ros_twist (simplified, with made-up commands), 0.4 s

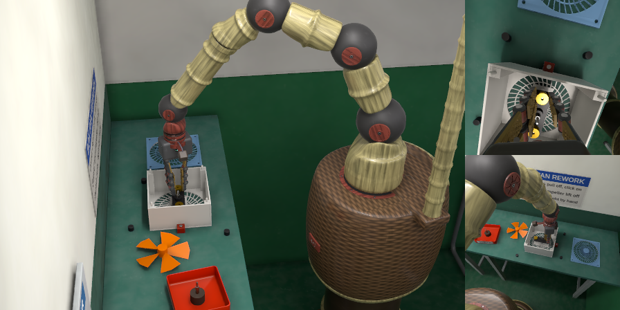R 499 -335 59, 0 0 -100, -100 0 0, 23. Base. Camera 962 1227 1344, -31 -75 -59, -92 38 0

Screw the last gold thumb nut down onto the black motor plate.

twist: {linear: {x: 0.000, y: -0.002, z: -0.002}, angular: {x: 0.00, y: 0.00, z: -2.03}}
gripper: {position: 0.016}
cmd_vel: {linear: {x: 0.000, y: 0.000}, angular: {z: 0.000}}
